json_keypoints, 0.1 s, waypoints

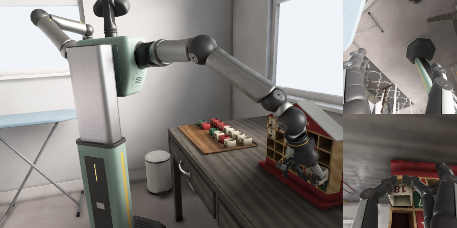R -134 -867 886, 27 -29 -92, 67 75 -4, 7, tips 0 -13 145, 23 78 145, 0 11 146, -23 81 144. L 358 430 1197, 0 0 -100, 0 -100 0, 126, tips 0 76 145, 23 -74 147, 0 -74 147, -23 -74 147. Base. Camera -940 -756 1303, 88 41 -24, 40 -91 -5
{"right": {"points": [-166.0, -831.3, 996.5, -142.7, -876.5, 887.0, -124.8, -856.5, 885.8], "thumb": [0.0, -13.0, 144.7], "index": [23.0, 77.6, 145.3], "middle": [0.0, 11.5, 146.1], "ring": [-23.0, 81.3, 144.2]}, "left": {"points": [358.4, 429.7, 1317.5, 358.3, 356.6, 1197.5, 358.2, 502.7, 1197.4], "thumb": [0.0, 75.7, 144.9], "index": [23.0, -74.0, 146.6], "middle": [0.0, -74.0, 146.6], "ring": [-23.0, -74.0, 146.6]}, "base": [0.0, 0.0, 0.000]}

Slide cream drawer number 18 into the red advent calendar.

{"right": {"points": [-149.8, -837.4, 1004.0, -131.5, -876.4, 891.5, -117.4, -862.2, 890.7], "thumb": [0.0, -3.4, 141.0], "index": [23.0, 77.5, 145.4], "middle": [0.0, -3.0, 139.5], "ring": [-23.0, 82.0, 143.4]}, "left": {"points": [358.8, 430.6, 1316.8, 358.7, 357.4, 1196.9, 358.6, 503.5, 1196.7]}, "base": [-0.1, 0.2, 0.000]}
